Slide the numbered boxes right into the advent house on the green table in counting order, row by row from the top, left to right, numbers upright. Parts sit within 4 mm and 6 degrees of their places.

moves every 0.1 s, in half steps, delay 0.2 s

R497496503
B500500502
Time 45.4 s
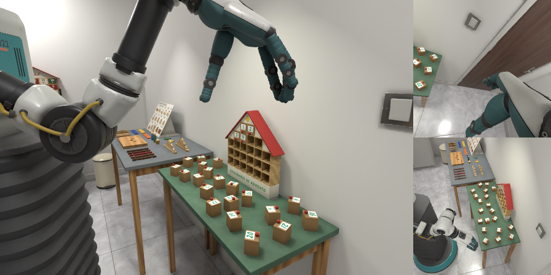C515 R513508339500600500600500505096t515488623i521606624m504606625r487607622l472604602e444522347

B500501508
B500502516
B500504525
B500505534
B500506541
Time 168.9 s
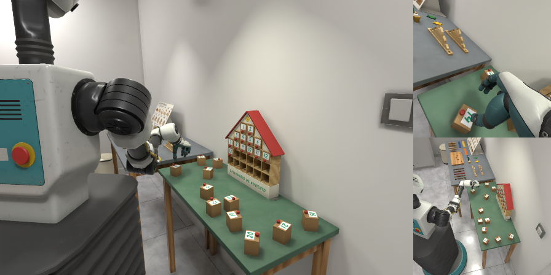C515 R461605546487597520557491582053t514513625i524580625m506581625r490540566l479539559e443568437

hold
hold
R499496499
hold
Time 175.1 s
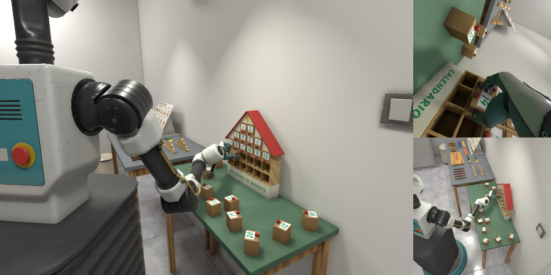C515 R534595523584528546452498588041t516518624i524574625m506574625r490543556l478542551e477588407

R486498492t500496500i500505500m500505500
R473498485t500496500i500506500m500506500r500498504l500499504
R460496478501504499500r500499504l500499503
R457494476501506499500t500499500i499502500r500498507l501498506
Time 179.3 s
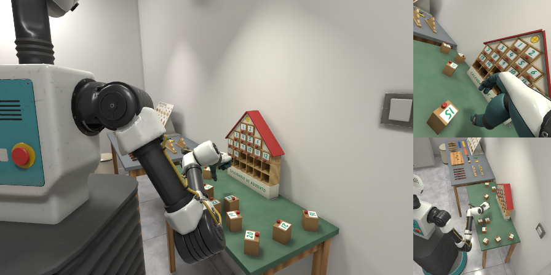C515 R510599476506594534545467583053t515513624i523581625m506581625r490540566l479539560e491589364

R459534514480524536500
R472528509485516524500
R485516505
R494502500
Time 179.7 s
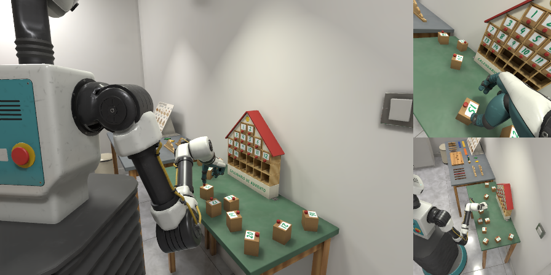C515 R501606479484596522566494575053t515513624i523581625m506581625r490540566l479539560e479595378

hold
hold
R496516499
R494536497
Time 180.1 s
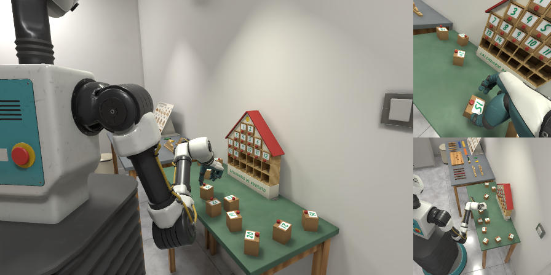C515 R499608479480596519569500572053t515513624i523581625m506581625r490540566l479539560e476595380

R493550496
R497544497t500505500i500495500m500495500
R499530499
R499516499t500505500i500495500m500495500
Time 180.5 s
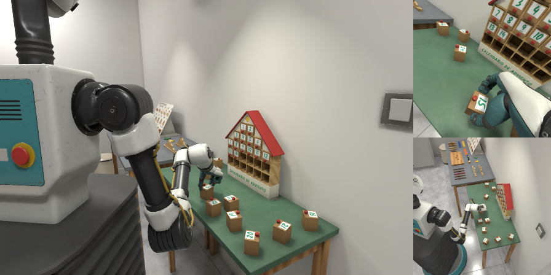C515 R498616479480596519569500572051t515513624i523580625m506580625r490540566l479539560e473596377

R497506500t500504500i500495500m500495500
Rt500499500i500495500m500498500
Rt500504500i500498500
R499496499t500511498i500497499m500496498r500500497l500501498
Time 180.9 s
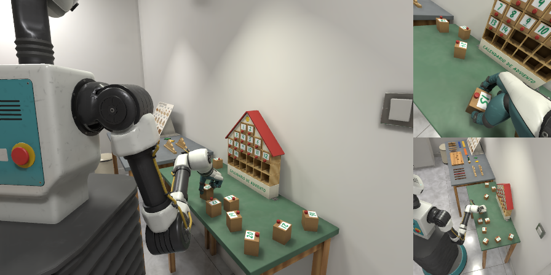C515 R499619479480596520569499572043t515516625i524575626m507575625r490540566l479539560e473596377

R499486499t501518497i499494499m500493498l501500497
R500470497500498497500t501518497i499493499r500500497l501500497
R515442492508490486500t501518497i499491499m499491498r500500497l501501497
R532422486515480470500t501517497i499490498m499490498r500500497l501500497
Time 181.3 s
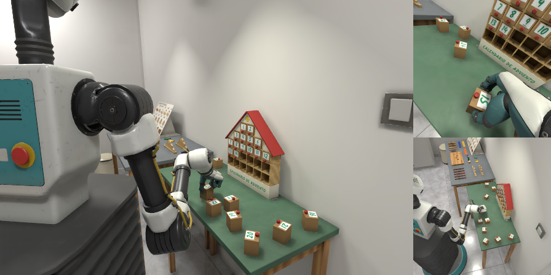C515 R499618479480596519569500572041t515519624i523575625m507575625r490540564l479539558e473596377

R548416482519472460500r500500497l500500498
R550422482520468453500r500500497l500500498
R546432486517466450500
R538444492513464449500r500501497l500501498
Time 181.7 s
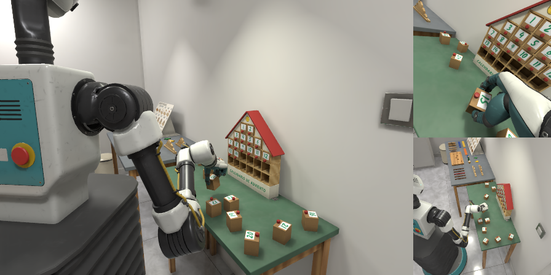C515 R508602476499596528553477581040t515519624i523574625m506574625r490540560l479539554e487592368

R534456499510464449500
R528468505506464447500
R522478512501464449500m500492498r499501499l500501499
R516486521496466449500
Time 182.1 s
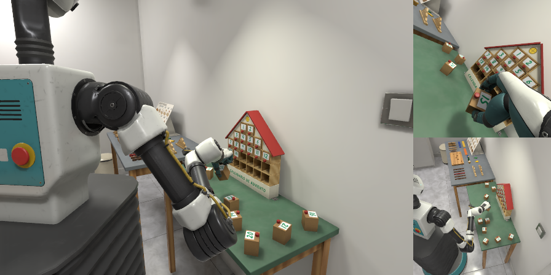C515 R516594476524590537521458588040t515519624i523574625m506574625r491541557l479540552e501582359

R508496532490470449500
R500504541486474451500r500501499l500501499
R487506551485474452500
R483508558482474452500
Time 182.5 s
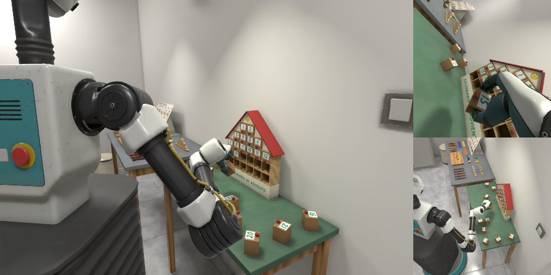C515 R519592480542581540491460591040t515519624i523574625m506574625r490542557l478541552e502582361

R492508564480478448500
R506510569480484445500
R529510571484494441500
R544508572487504441500
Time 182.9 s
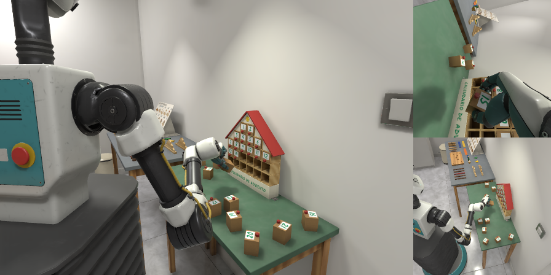C515 R518594492561569539466478592040t515519624i523574625m506574625r490542556l478542551e486592377

R553504564491510448500
R551498551497510459500
R532494527501506476500
R514494508
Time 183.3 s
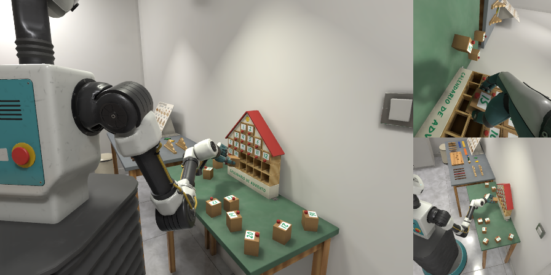C515 R528595505583547532465499593040t515519624i523574625m506574625r490542556l478542551e475593395

hold
hold
hold
R497494500499500499500
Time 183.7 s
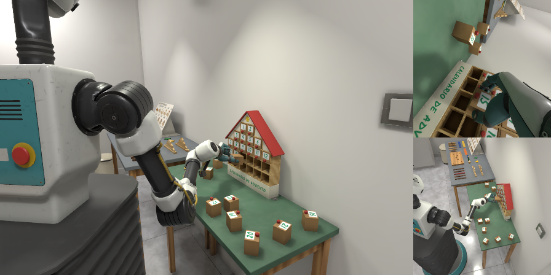C515 R531595508586540531466501594040t515519624i523574625m506574625r490542556l478542551e475592398

R497494500497498500500
R499492501
R504492504
R509490508
R510490510
